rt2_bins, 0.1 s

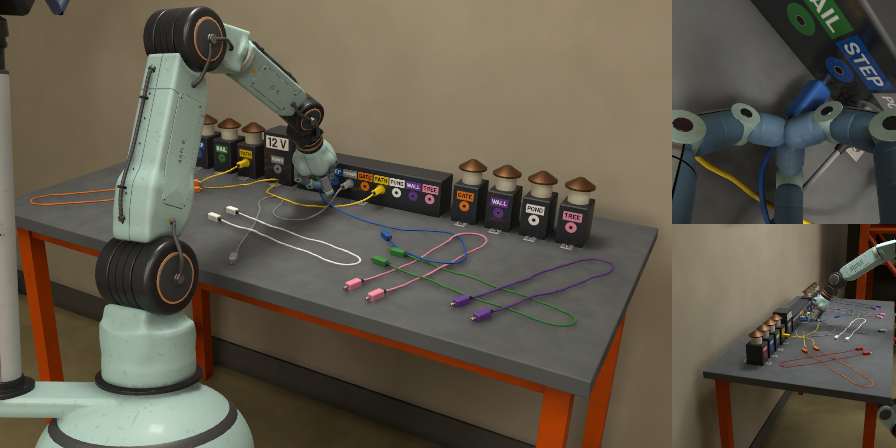R 533 -268 37, 53 -19 -83, -20 -98 9, 0, tips 0 -6 133, 7 4 130, -5 7 134. Base. Camera -1051 -278 582, 93 -1 -37, -1 -100 2

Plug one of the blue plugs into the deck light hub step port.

0 129 128 128 127 127 123 255 128 128 128 128 128 128 128 128 128 128 128 128
